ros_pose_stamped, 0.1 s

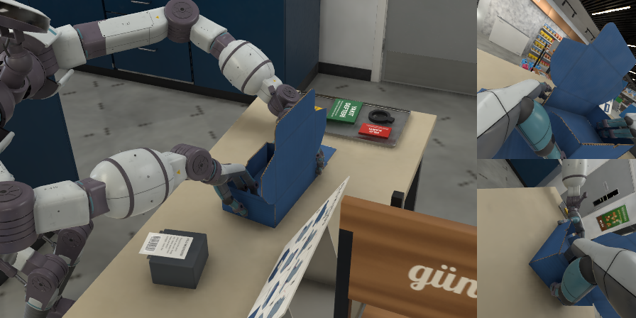R 821 -115 35, 43 -9 -90, 28 96 4, 10, tips 21 44 151, 30 74 155, 6 73 154. L 899 112 39, -27 -88 -39, -95 31 -5, 119, tips 14 23 147, 34 -162 135, 5 -157 149. Base. Camera 1119 -1366 1084, -20 80 -57, 98 21 -4
right_pose: {position: {x: 0.8211, y: -0.1154, z: 0.0348}, orientation: {x: 0.141, y: 0.964, z: -0.012, w: 0.226}}
right_gripper: {position: 0.0096}
right_thumb: {thumb_x: 0.0208, thumb_y: 0.0437, thumb_z: 0.1509}
right_index: {index_x: 0.0304, index_y: 0.0744, index_z: 0.1546}
right_middle: {middle_x: 0.0064, middle_y: 0.0729, middle_z: 0.1537}
left_pose: {position: {x: 0.8995, y: 0.1117, z: 0.0388}, orientation: {x: 0.480, y: -0.683, z: 0.340, w: 0.434}}
left_gripper: {position: 0.1190}
left_thumb: {thumb_x: 0.0139, thumb_y: 0.0234, thumb_z: 0.1473}
left_index: {index_x: 0.0335, index_y: -0.1617, index_z: 0.1354}
left_middle: {middle_x: 0.0050, middle_y: -0.1567, middle_z: 0.1493}
base: {forward: 0.0000, left: 0.0000, turn_left: 0.000}

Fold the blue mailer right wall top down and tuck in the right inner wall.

right_pose: {position: {x: 0.8209, y: -0.1158, z: 0.0338}, orientation: {x: 0.141, y: 0.964, z: -0.012, w: 0.226}}
right_gripper: {position: 0.0000}
right_thumb: {thumb_x: 0.0288, thumb_y: 0.0717, thumb_z: 0.1399}
right_index: {index_x: 0.0294, index_y: 0.0483, index_z: 0.1426}
right_middle: {middle_x: 0.0063, middle_y: 0.0609, middle_z: 0.1477}
left_pose: {position: {x: 0.8998, y: 0.1120, z: 0.0388}, orientation: {x: 0.483, y: -0.681, z: 0.338, w: 0.435}}
left_thumb: {thumb_x: 0.0148, thumb_y: 0.0169, thumb_z: 0.1504}
left_index: {index_x: 0.0336, index_y: -0.1623, index_z: 0.1359}
left_middle: {middle_x: 0.0038, middle_y: -0.1507, middle_z: 0.1518}
base: {forward: 0.0000, left: 0.0001, turn_left: 0.000}
